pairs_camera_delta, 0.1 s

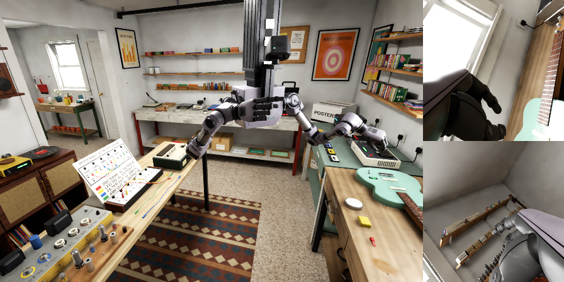R 226 -125 698, 98 -1 -18, -18 6 -98, 71, tips 15 -12 123, 26 104 124, 5 44 74, -11 40 66, -27 38 59. L 935 44 1141, 54 75 38, -53 -4 85, 7, tips 15 -31 124, 22 -62 126, 5 -44 74, -11 -40 66, -27 -38 60. Base. Camera 1678, -3 -92 -38

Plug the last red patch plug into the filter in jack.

R: position x=-18 y=-49 z=-3 rotation rx=+9.8 ry=+1.3 rz=-35.3 grip=-1 thumb thumb_x=+0 thumb_y=+0 thumb_z=+0 index index_x=+0 index_y=+0 index_z=+0 middle middle_x=+0 middle_y=+0 middle_z=+0 ring ring_x=+0 ring_y=+0 ring_z=+0 little little_x=+0 little_y=+0 little_z=+0 | L: position x=+0 y=+0 z=+0 grip=-1 thumb thumb_x=+0 thumb_y=+0 thumb_z=+0 index index_x=+0 index_y=+1 index_z=-1 middle middle_x=+0 middle_y=+0 middle_z=+0 ring ring_x=+0 ring_y=+0 ring_z=+0 little little_x=+0 little_y=+0 little_z=-1 | base forward=+0 left=+0 turn_left=+0.0
